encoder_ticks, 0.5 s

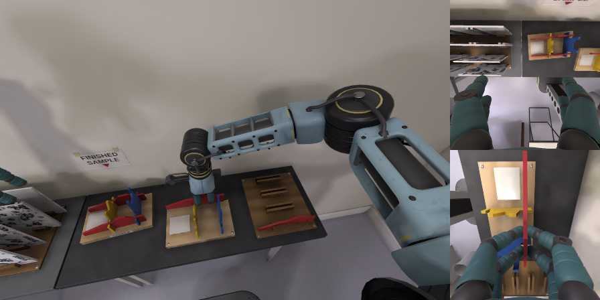R joints 93 14 -110 96 -89 71 -100, 419 2 105, 0 0 -100, 100 0 0, 0, tips 19 -7 130, 19 8 130, -19 8 130, -19 -7 130. L joints 149 88 -129 110 -81 108 -67, 381 423 316, 0 0 -100, 0 -100 0, 112, tips 19 66 131, 19 -66 131, -19 -66 131, -19 66 131. Torso joints 722. Base. Head -10 48. Camera 131 -12 632, 66 -12 -74, -17 -99 0
3105,2212,799,3137,1035,2851,915,0,19,-7,130,19,8,130,-19,8,130,-19,-7,130,3740,3047,581,3302,1125,3274,1286,112,19,66,131,19,-66,131,-19,-66,131,-19,66,131,722,0,0,2048,1935,2593

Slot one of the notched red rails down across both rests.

3104,2209,786,3145,1008,2839,930,0,19,18,115,19,-30,101,-19,-30,100,-19,29,101,3740,3047,581,3302,1125,3274,1286,112,19,66,131,19,-66,131,-19,-66,131,-19,66,131,722,0,0,2048,1935,2593
